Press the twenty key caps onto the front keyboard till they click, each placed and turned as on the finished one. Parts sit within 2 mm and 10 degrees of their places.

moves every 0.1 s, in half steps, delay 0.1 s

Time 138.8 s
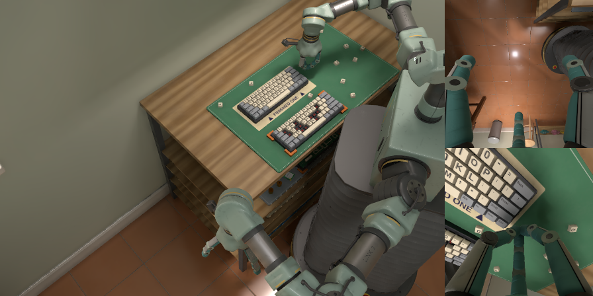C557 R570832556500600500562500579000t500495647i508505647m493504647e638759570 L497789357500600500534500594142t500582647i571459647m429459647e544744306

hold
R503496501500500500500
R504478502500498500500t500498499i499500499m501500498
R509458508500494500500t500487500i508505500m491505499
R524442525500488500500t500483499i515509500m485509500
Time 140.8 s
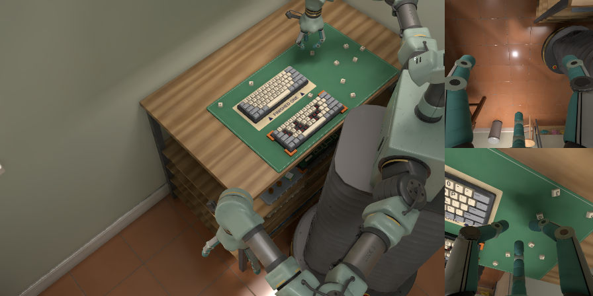C557 R572822581500600499588500547038t500473646i524513647m477513647e641756570 L497789357500600500534500594142t500582647i571459647m429459647e544744306

R485544597502584499500
R486570591502580499500
R488584583503572501500
R491580563503556501500
R496564544503538501500
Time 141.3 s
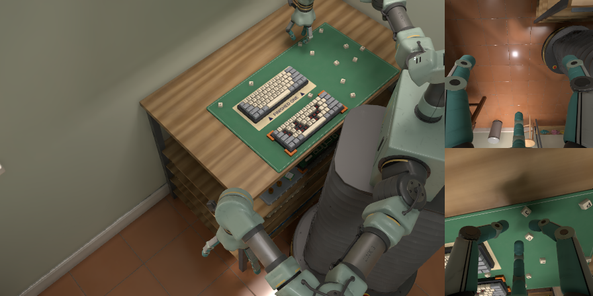C557 R569836600501600499600499491038t500473646i524513647m477513647e630762570 L497789357500600500534500594142t500582647i571459647m429459647e544744306

R499536522
R501516509501508502500
R500502500
hold
hold
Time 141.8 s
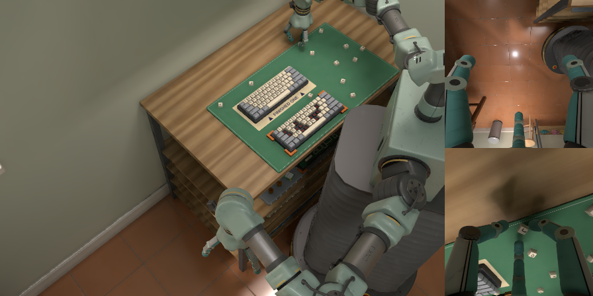C557 R568841603500600500598500483038t500473646i524513647m477513647e628765569 L497789357500600500534500594142t500582647i571459647m429459647e544744306

R501510497t500504500i496498500m504498500
R502524496m504497500
R502524496t500504500i495498500m504497500
Rt500504500i495498500m504497500
R502500499t500504500i496497500m504498500
R502500499500498500500t500504500i496497500m505498500
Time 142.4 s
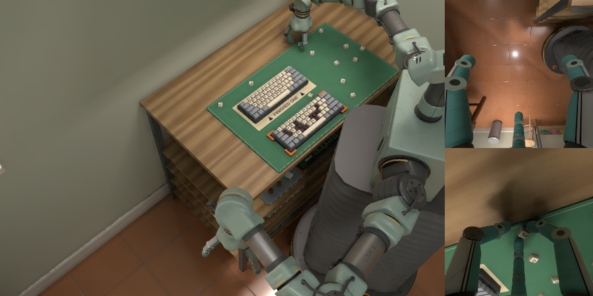C557 R568845603500600500598500483027t500478646i519511647m482510647e627766569 L497789357500600500534500594142t500582647i571459647m429459647e544744306

Rt500504501i495497500m505498500
R501500497t500504501i495497500m505497500
Rt500505500i494496499m505497500
Rt500506500i494496499m505497500
Rt500506500i498498499m501500500
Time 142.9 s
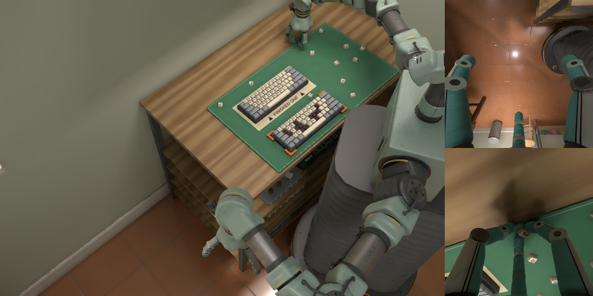C557 R568844603500600500599500483016t500485647i517510648m488507647e627766569 L497789357500600500534500594142t500582647i571459647m429459647e544744306

Rt500506500i498499499
Rt500506500
R501496497t500506499
R501476495t500502499i494497498m505497498
R501452490500494500500t500503497i491495496m509495496
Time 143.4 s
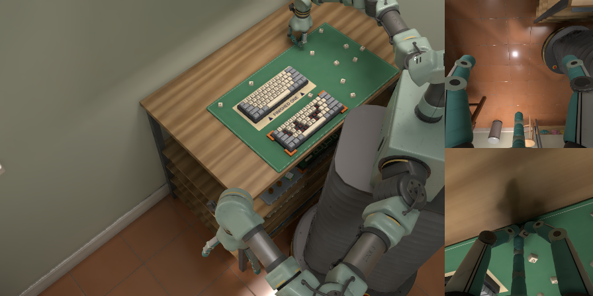C557 R568844603500600500599500484010t500494647i517509647m488507647e627766569 L497789357500600500534500594142t500582647i571459647m429459647e544744306

R503430470500480500500m509495495e519464505
R505428444500462500500m508497496
R505448409500440500500
R506474383500422500500m508499497
R505492365500408500500
